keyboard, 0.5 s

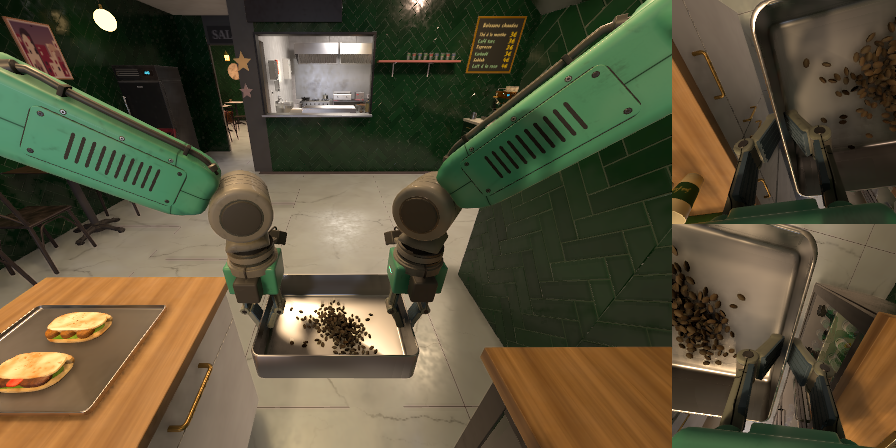R 118 355 285, -1 100 0, 100 1 0, 4. L -119 354 284, 0 100 1, 100 0 0, 4. Base. Head 0 30. Camera 1437, 0 50 86, 100 0 0

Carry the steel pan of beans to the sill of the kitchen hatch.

R> x4 L> x4 B 126 0 0.0
